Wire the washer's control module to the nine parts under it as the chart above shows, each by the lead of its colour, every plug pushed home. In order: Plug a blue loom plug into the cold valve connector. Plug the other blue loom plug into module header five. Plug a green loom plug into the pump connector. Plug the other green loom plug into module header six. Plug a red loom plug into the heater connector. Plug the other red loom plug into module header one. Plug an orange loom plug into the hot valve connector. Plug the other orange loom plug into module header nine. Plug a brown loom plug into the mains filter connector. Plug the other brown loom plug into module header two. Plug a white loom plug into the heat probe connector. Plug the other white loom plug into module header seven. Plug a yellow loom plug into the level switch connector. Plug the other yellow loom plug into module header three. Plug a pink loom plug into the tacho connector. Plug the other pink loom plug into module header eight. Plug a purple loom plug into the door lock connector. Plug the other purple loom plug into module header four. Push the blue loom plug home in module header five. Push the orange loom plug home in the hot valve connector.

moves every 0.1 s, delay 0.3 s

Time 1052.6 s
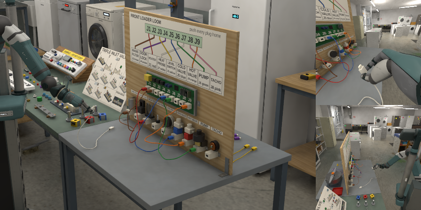C519 R415697796562572531550493414005t517533624i516561626m507545563e313598821

R513541498488484516500t501515495i502483494
R512536499490485514500
R508526500493488510500
R505515501496493506500
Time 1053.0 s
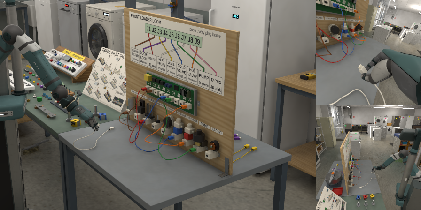C519 R420718793537589526567494426005t517533624i516561626m507545563e327609816

R502506500498497502500
R500501500499499500500
R499500500
hold
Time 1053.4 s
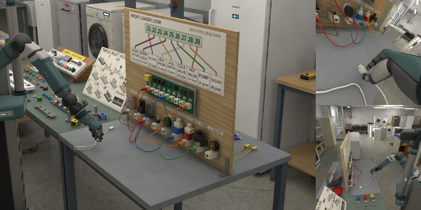C519 R424733792513597519582500442005t517533624i515560626m507545563e335617814

R500501500t501513496i503485495
R503510502500500500500t500510497i502488496
R506520504t500508498i501490497
R508522505503503497500t500507498i501491497
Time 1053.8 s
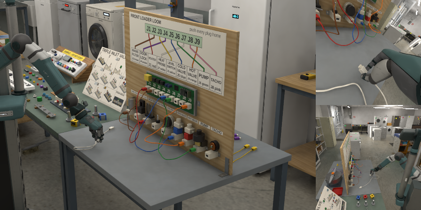C519 R424733792513597518582500443005t517533624i515560626m507545563e335618814

R509518505506508495500t500506498i501492498
R507511505509512492500i501493498m500500501
R506506504511515490500i501494498m500499502
R506503504512515488500t500506499m500499503
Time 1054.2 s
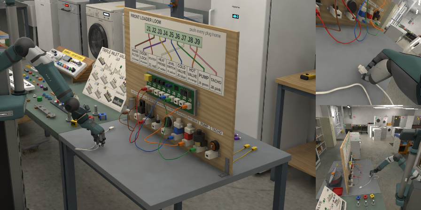C519 R426740794514597520581500442005t516532624i515561626m507545563e339622814

R507502505512514487500t500505499
R508502505512513486500i501494499m500500502
R508503505512512485500i501495499
R508503506512511483500m500500502
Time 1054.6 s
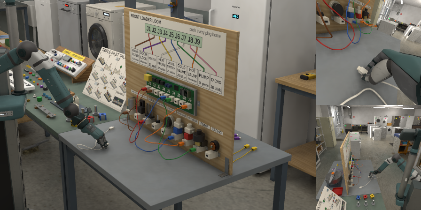C519 R430743796533590530568499427005t516532624i516561626m507544564e341626814

R508504506512510482500t500505499
R509504506511508481500
R509504506511506481500
R509504506510505482500
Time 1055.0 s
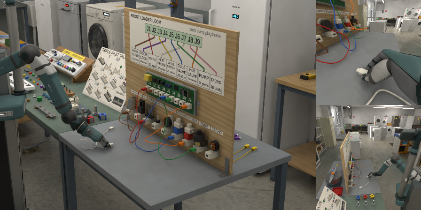C519 R435743798558573536553500415006t516532624i516561626m507544566e344631814

R508504505508504484500
R505503503505502490500
hold
hold
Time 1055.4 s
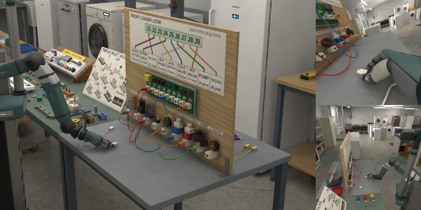C519 R439744801579548539544500410006t516532624i516561626m507544567e349641815

hold
R500495500t501509497i501491497
R501489500t501514496i502486496m500500499
R504480499500500500500t501517495i502484494m500500498
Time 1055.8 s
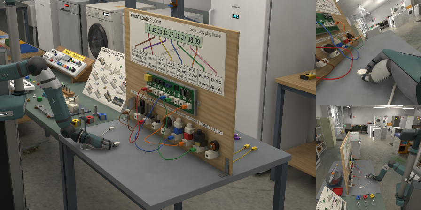C519 R441744802583539539543500409006t516532624i516561626m507544567e351645815

R508474496500500501500m500500497
R518470489500501503500i503484494
R526470484501501504500m500501498
R524475485501501503500
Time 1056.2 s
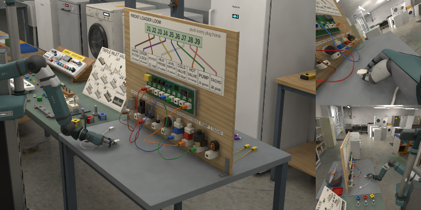C519 R442740801583539539542500409005t516533624i516560626m507544567e350641815

R518482488500501502500
R509490493
hold
hold
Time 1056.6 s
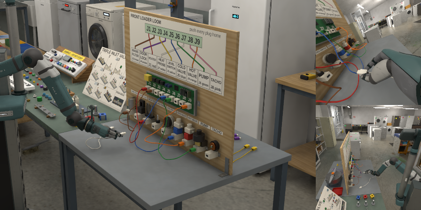C519 R451728796582543538541503409005t515533624i517560626m507545564e346635814

hold
R511501508500498502500
R523502516500497504500
R529503520500496504500t503516494m500500499
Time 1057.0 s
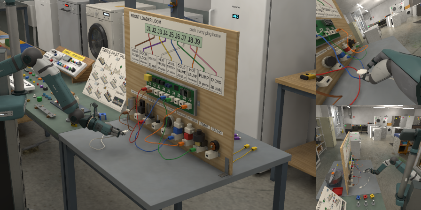C519 R453725794582544538540503409005t515533624i517560626m507545564e346634814

R530503521500496504500
R530503522500495504500
R530502522499496503500
R530502522499496502500t500516495i501483494
